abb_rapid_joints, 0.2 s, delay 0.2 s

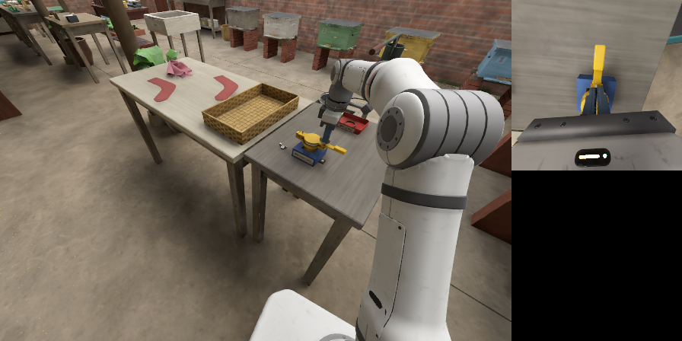R joints -24 32 73 0 75 -64, 622 248 108, 0 0 -100, -100 4 0, 2. Torso joints 303. Base. Camera -5 189 536, 61 34 -72, 49 -87 0
MoveAbsJ [-23.8,32.3,72.8,0.1,74.6,-63.9], vmax, fine, tool0;
g_MoveTo 2.4;
Set_torso [303.2];
Set_base [0.0,0.0,0.0];

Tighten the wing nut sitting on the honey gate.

MoveAbsJ [-24.0,32.2,73.1,-0.1,74.4,-41.8], vmax, fine, tool0;
g_MoveTo 0.0;
Set_base [-0.2,0.0,0.0];
